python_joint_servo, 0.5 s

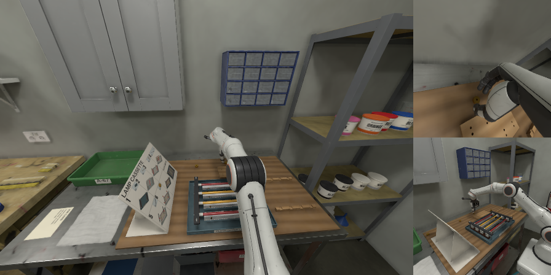R joints -2 45 61 -51 59 49, 859 -63 60, 2 -1 -100, 70 -71 2, 42, tips 21 35 176, 34 98 178, 9 98 178, -14 57 94, -30 55 85. Torso joints 435. Base. Head -5 28. Camera 34 149 680, 88 -7 -47, -8 -100 0
arm.servo_j([-0.029, 0.786, 1.070, -0.896, 1.038, 0.850])
arm.gripper.move(0.042)
arm.move_thumb(0.021, 0.035, 0.176)
arm.move_index(0.034, 0.098, 0.178)
arm.move_middle(0.009, 0.098, 0.178)
arm.move_ring(-0.014, 0.057, 0.094)
arm.move_little(-0.030, 0.055, 0.085)
torso.move(0.435)
base.move(0.000, 0.000, 0.000)
head.move(-0.082, 0.482)

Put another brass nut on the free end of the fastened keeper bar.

arm.servo_j([-0.027, 0.792, 1.099, -0.900, 0.999, 0.885])
arm.gripper.move(0.034)
arm.move_thumb(0.022, 0.038, 0.177)
arm.move_index(0.034, 0.094, 0.178)
arm.move_middle(0.009, 0.093, 0.178)
arm.move_ring(-0.014, 0.058, 0.093)
